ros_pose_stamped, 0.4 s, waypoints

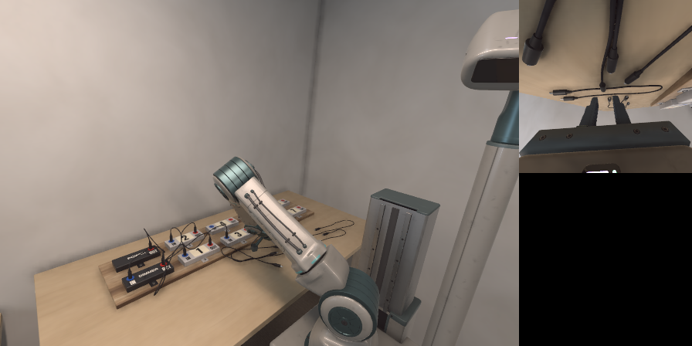R -213 -416 42, -75 15 -64, -20 -98 1, 26. Base. Camera 504 187 646, -63 -72 -30, -76 65 4
pose: {position: {x: -0.2131, y: -0.4162, z: 0.0421}, orientation: {x: -0.900, y: 0.094, z: 0.423, w: 0.041}}
gripper: {position: 0.0263}
base: {forward: 0.0000, left: 0.0000, turn_left: 0.000}

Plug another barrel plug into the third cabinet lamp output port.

pose: {position: {x: -0.2146, y: -0.4131, z: 0.0158}, orientation: {x: -0.900, y: 0.098, z: 0.422, w: 0.043}}
base: {forward: 0.0001, left: 0.0000, turn_left: 0.000}
